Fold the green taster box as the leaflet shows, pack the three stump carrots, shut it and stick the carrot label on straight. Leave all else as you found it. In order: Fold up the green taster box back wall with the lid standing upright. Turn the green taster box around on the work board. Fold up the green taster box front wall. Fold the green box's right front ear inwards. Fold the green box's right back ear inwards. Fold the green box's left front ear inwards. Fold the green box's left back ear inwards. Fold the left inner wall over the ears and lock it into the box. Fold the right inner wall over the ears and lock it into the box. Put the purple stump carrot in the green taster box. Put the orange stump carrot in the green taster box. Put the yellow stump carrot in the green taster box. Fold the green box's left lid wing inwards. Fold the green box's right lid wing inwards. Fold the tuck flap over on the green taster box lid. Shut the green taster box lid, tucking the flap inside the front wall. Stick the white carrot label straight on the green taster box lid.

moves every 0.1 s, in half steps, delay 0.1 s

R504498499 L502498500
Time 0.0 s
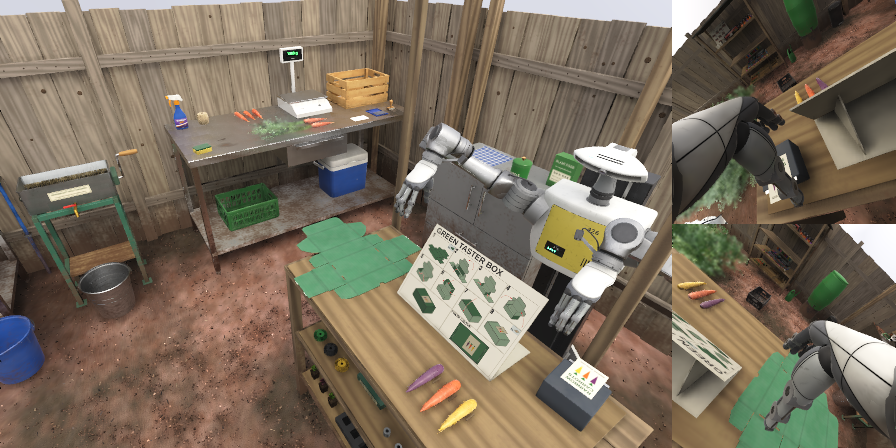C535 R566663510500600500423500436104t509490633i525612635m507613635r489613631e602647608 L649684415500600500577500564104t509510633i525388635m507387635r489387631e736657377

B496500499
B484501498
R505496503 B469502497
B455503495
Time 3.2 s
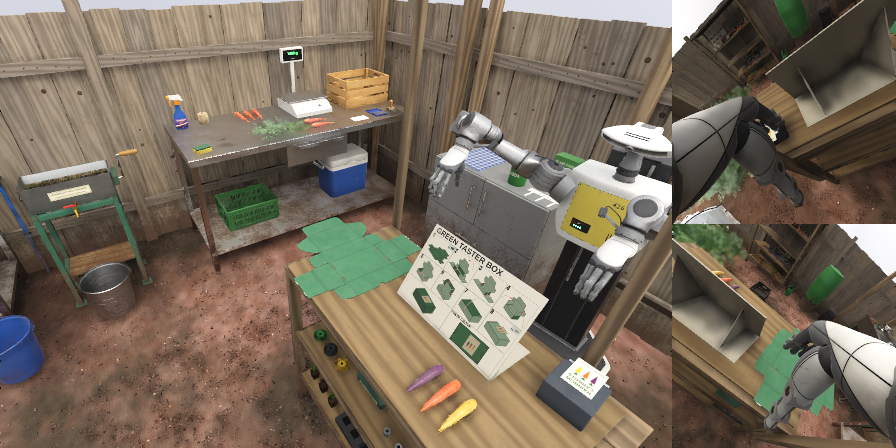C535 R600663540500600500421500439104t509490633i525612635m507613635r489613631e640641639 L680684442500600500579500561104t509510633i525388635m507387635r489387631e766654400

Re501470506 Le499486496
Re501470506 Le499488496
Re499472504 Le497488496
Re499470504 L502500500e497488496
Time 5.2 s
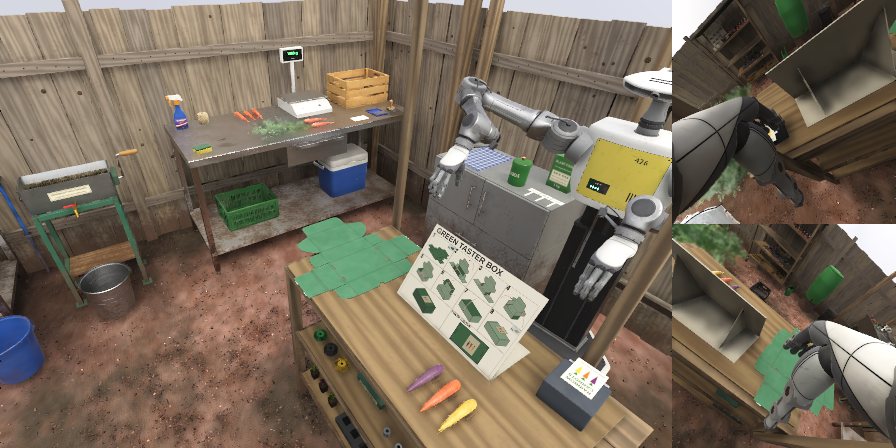C535 R600663540500600500421500439104t509490633i525612635m507613635r489613631e641607644 L679684442500600500579500561104t509510633i525388635m507387635r489387631e767639398

Re493488495 Le500496502
hold
Re495496497 Le498498500
hold
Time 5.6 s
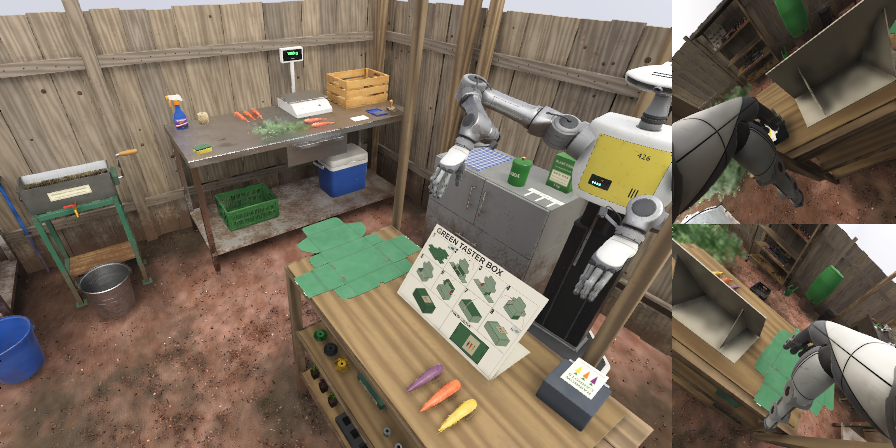C535 R600663540500600500421500439104t509490633i525612635m507613635r489613631e640604644 L680684442501600500579500561104t509510633i525388635m507387635r489387631e767638399

hold
hold
R520532498500498500500t500503501i500497501m500497500r500497500 L521534504500504500500t500497501i500503501m500503500r500503500
R538570495500494500500t501506501i500494501m500493500r500493500 L542570508500510500500t501494501i500507501m500507500r500507500
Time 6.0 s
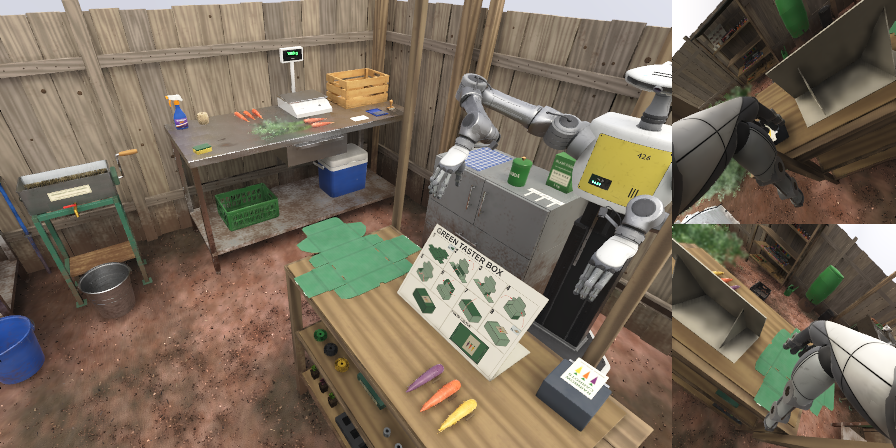C535 R601664540500600500421500439104t509490633i525612635m507613635r489613631e640604644 L680684442500600500579500561104t509510633i525388635m507387635r489387631e767637399

R547588491500492500500t501509500i500491500m500490500r500490500 L553588510500512502500t501491500i500510500m500510500r500510500
R547586491500494500500t502510500i500490500m500489500r500490500 L553586510500512502500t502489500i500510500m500511500r500511500e558550503
R547586491500494500500t502509500i500491499m500489500r500490500 L557586510500514500500t502491499i500509499m500511500r500511500
R546588494500494500500t502510500i500491500m500489500r500489500 L561582509500514500500t502491500i500509500m500511500r500511500
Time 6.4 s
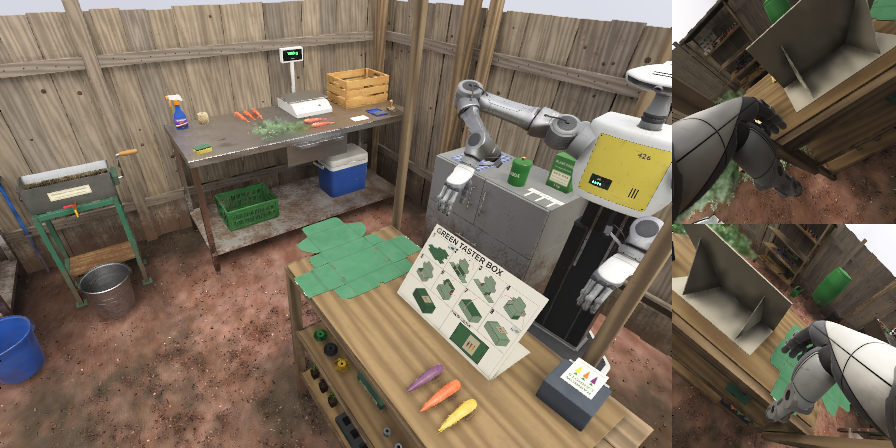C535 R610682539500600500424500435084t510501634i525601636m506601635r489602631e638611643 L690702444500600500584500554083t511499634i525399636m506399635r489399631e777648399

R548588493498492500500t502510500i500490500m500489500r500489500 L565578508500514500500t502490500i500510500m500511500r500511500
R550586493498492500500t502510500i500489500m500489500r500489500 L571572507500516500500t502489500i500511500m500511500r500511500
R553580488500492500500t502510500i500489500m500489500r500489500 L575568508502516500500t502489500i500511500m500511500r500511500e581514511
R560578485500492500500t502510500i500489500m500489500r500489500 L572564507502516500500t502489500i500511500m500511500r500511500e576506512
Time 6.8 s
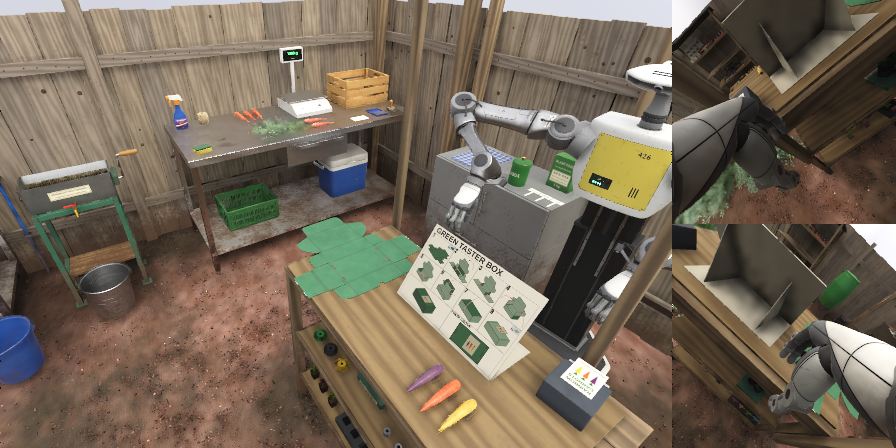C535 R619701537500600500428500431059t512512634i525588636m506587635r489588631e634622641 L704719446500600499590500544058t513487634i525412636m506413635r489412631e793656401

R565570480500490500500t502510500i500489500m500489500r500489500 L545540504t502490501i500511500m500511500r500511500e546504508
R573564476500490500500t501509500i500495500m500495500r500495500 Lt501491501i500505500m500505500r500505500e515502503
R576556473500488500500t501508500i500495500m500495500r500495500 L502500500500500500500t500498500i500505500m500505500r500505500
R578550471500488500500t500502500i500496500e491576461 Lt500497500i500503500
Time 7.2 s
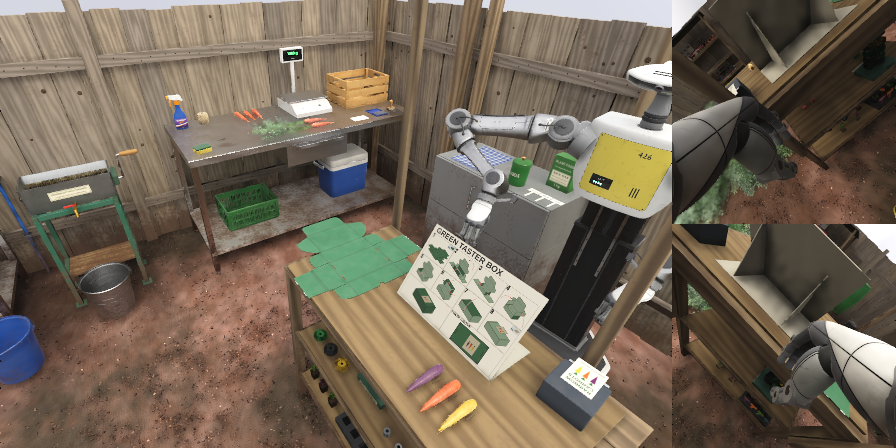C535 R634716532500600500433500426037t514524634i525577636m506576635r489577631e631638636 L712726447500600500592500539036t514475635i525423636m506424635r489423631e804657403

R582548470500488500500t500503500e492574455 Lt500497499m500502500
R578542471500488500500t500507499i500495499m500497499 Lt501486497i499507498m500503499
R550524483t500500501i500499500m500499500 Lt500498500i500501500m500501500
R519508494t500500501i500501500 L500498502
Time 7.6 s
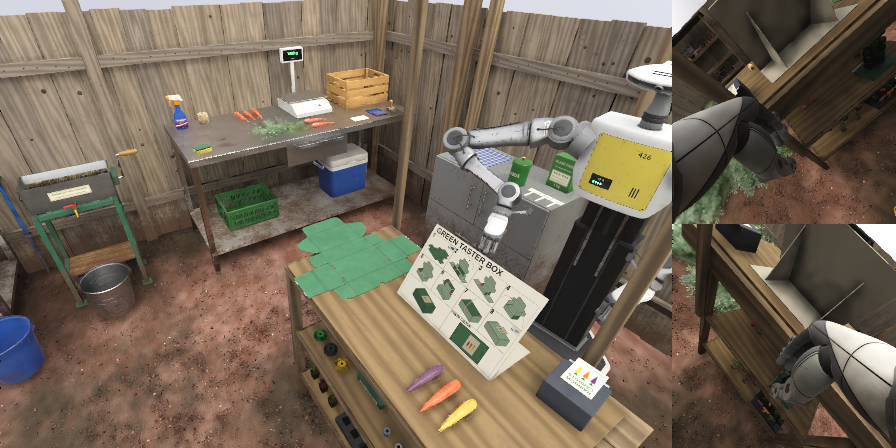C535 R649725526500600500439500420027t515530634i525572635m506573635r489575631e630654627 L712726447500600500592500539024t516468633i524429635m506427635r489426631e804657403

Rt500498500m500501500 Lm500499500
Ri500501500m500501500 Lm500499500
hold
hold
L502498502
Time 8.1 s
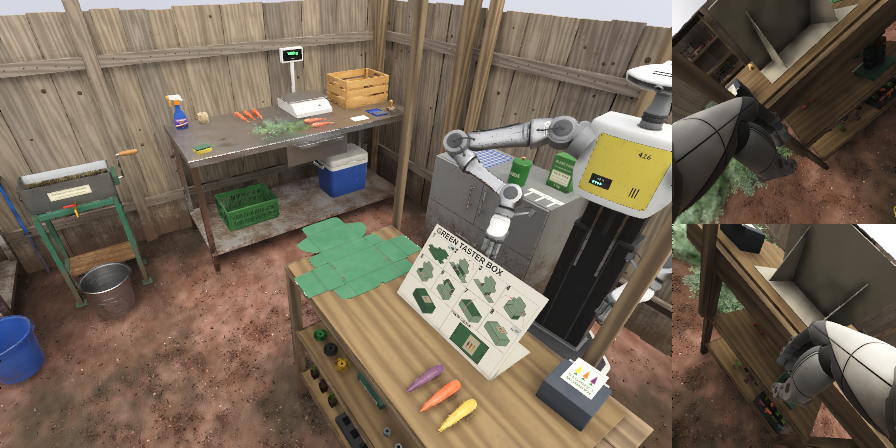C535 R650726526500600500439500420029t515528634i525574635m506574635r489575631e630657626 L711726447500600500592500539029t515472634i525427635m506426635r489426631e804657403

R502496502
L502498502
hold
hold
Le507514505
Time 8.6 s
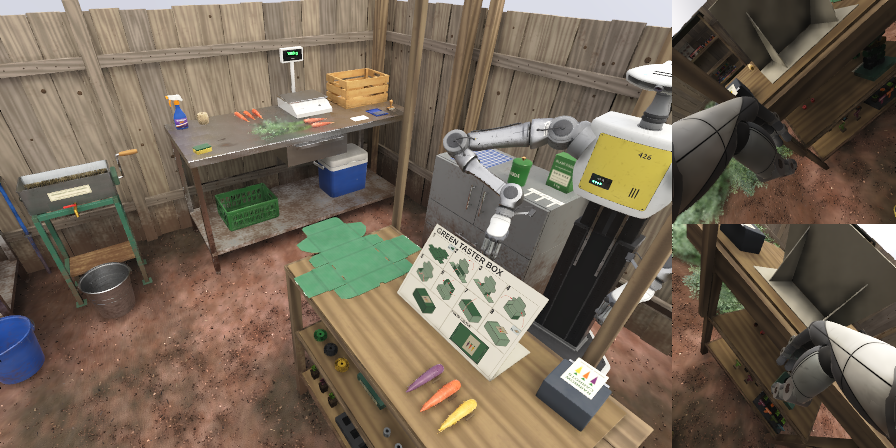C535 R650725526500600500439500420029t515528634i525574635m506574635r489575631e630656626 L712726447500600500592500539029t515472634i525427635m506426635r489426631e804657403

Le524544520
L502498502e535568534
Le539578544
Le534584551
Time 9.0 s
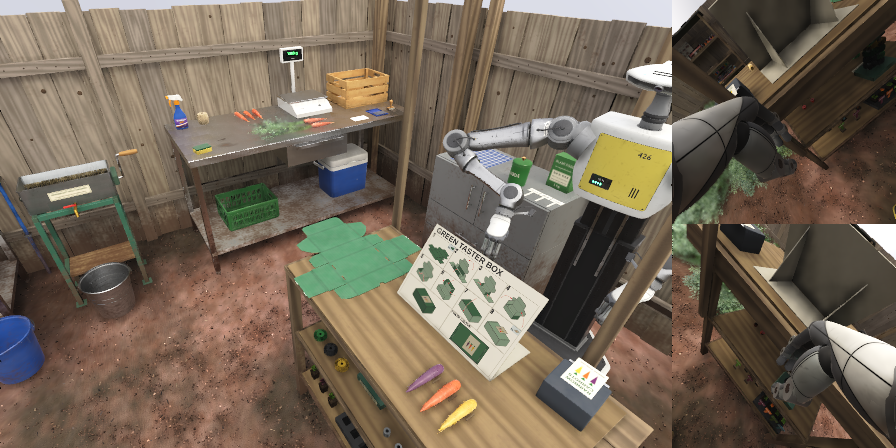C535 R650725526500600500439500420029t515528634i525574635m506574635r489575631e630656626 L711726447500600500592500539029t515472634i525427635m506426635r489426631e808665407

Le531588557
Le527590566
Le520592576
Le513594583
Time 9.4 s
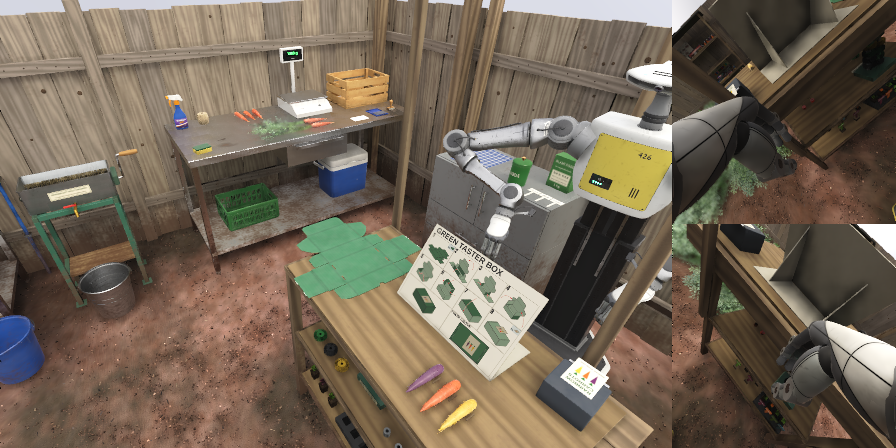C535 R650725526500600500439500420029t515528634i525574635m506574635r489575631e630656626 L711726447500600501592500539029t515472634i525427635m506426635r489426631e815683418

Le505594591
Le496590600
Le487586606
Le476580612
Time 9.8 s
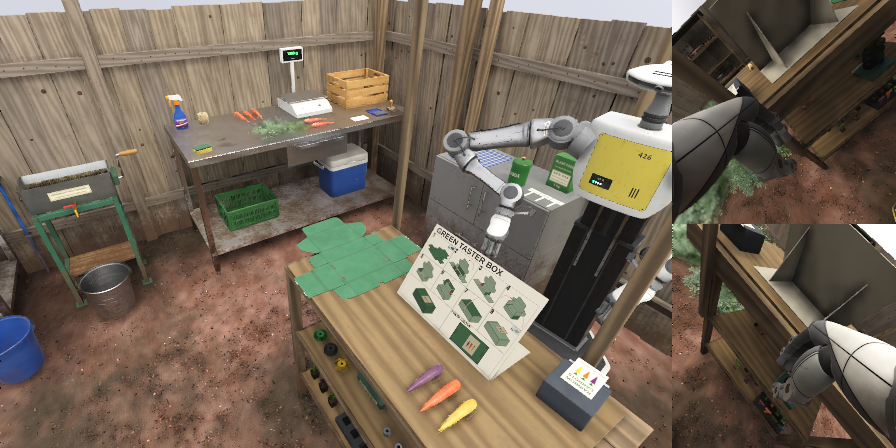C535 R650725526500600500439500420029t515528634i525574635m506574635r489575631e630656626 L712726447500600501592500539029t515472634i525427635m506426635r489426631e817702438

Le465574616
Le455566618
Le445558620
Le437546620
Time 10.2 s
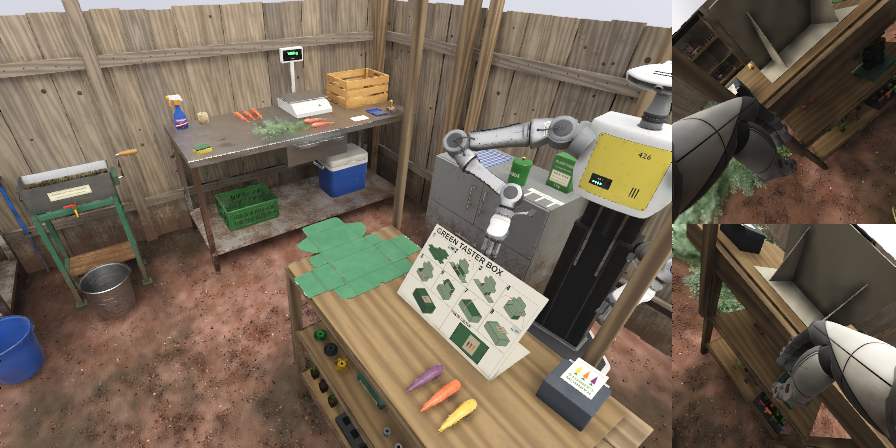C535 R650726526500600500439500420029t515528634i525574635m506574635r489575631e630656626 L712726447500600501592500539029t515472634i525427635m506426635r489426631e811718462

L500498502e449528587
Le472512538
hold
hold
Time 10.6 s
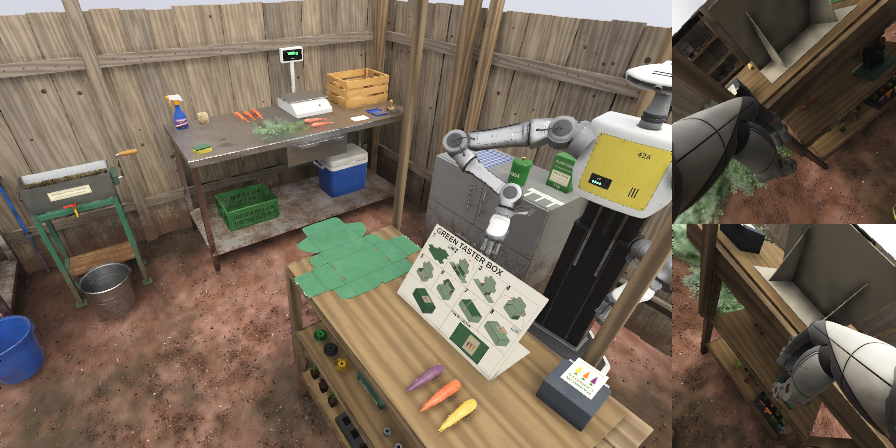C535 R650726526500600500439500420029t515528634i525574635m506574635r489575631e630657625 L712726447500600500592500539029t515472634i525427635m506426635r489426631e802724480

hold
hold
Re517530513
Re535560526
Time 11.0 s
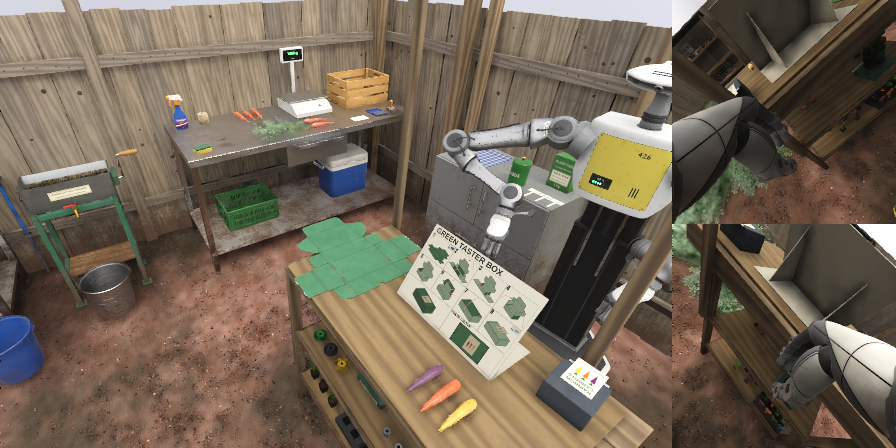C535 R650725526500600500439500420029t515528634i525574635m506574635r489575631e630657626 L711726447500600500592500539029t515472634i525427635m506426635r489426631e802724480

Re548576528
Re553580525
Re559586520
Re566588514
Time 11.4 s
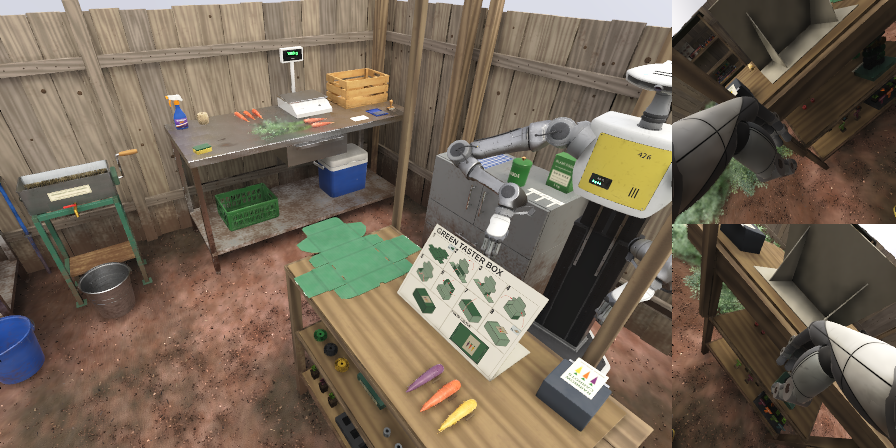C535 R650725526500600500440500420029t515528634i525574635m506574635r489575631e639671631 L712726447500600500592500539029t515472634i525427635m506426635r489426631e802724480

Re572592507
Re579592499
Re588594490
Re594592478
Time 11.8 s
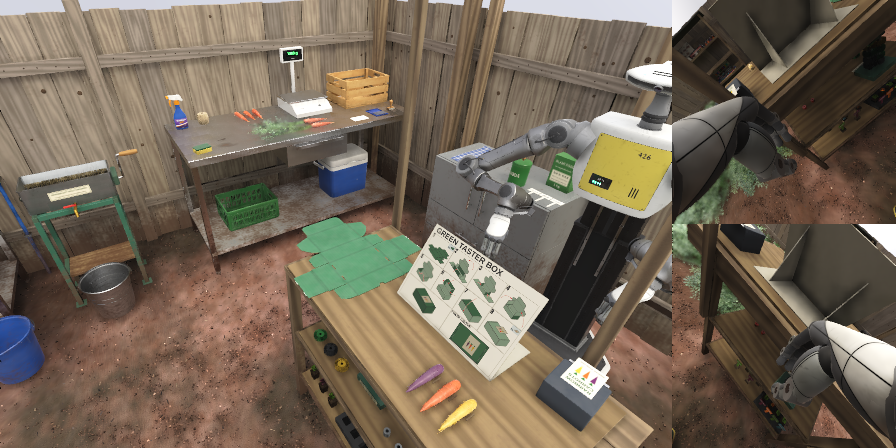C535 R650725526500600500440500420029t515528634i525574635m506574635r489575631e654689633 L711726447500600500592500539029t515472634i525427635m506426635r489426631e802724480

Re598590467
Re600586457
Re604580446
Re604570436
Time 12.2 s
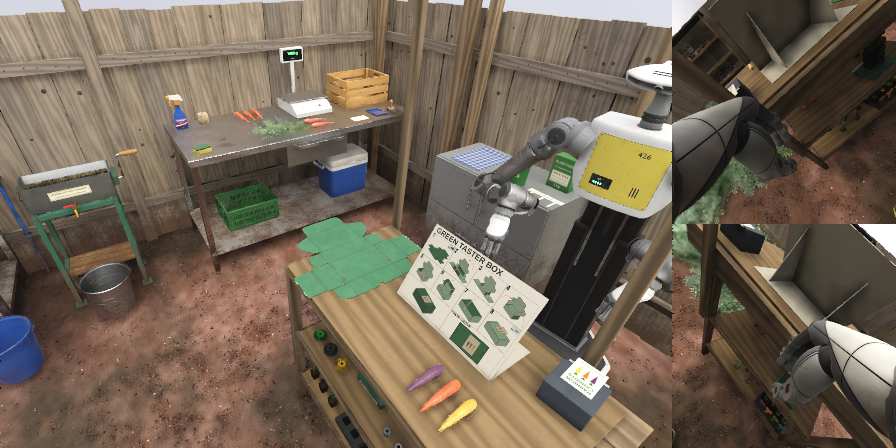C535 R650726526501600500440500420029t515528634i525574635m506574635r489575631e675708627 L711726447500600500592500539029t515472634i525427635m506426635r489426631e802724480

Re604562424
Re604554413
Re602544406
Re579528420
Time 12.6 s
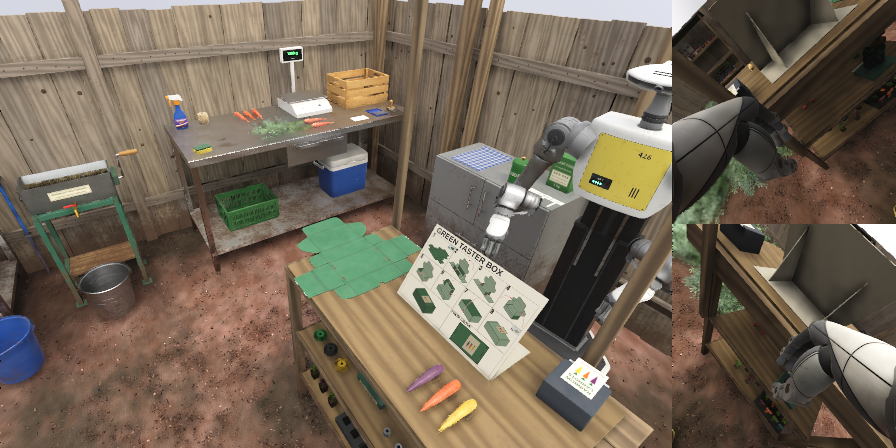C535 R650726526500600500439500420029t515528634i525574635m506574635r489575631e697721612 L712726447500600500592500539029t515472634i525427635m506426635r489426631e802724480

hold
hold
hold
B500500498
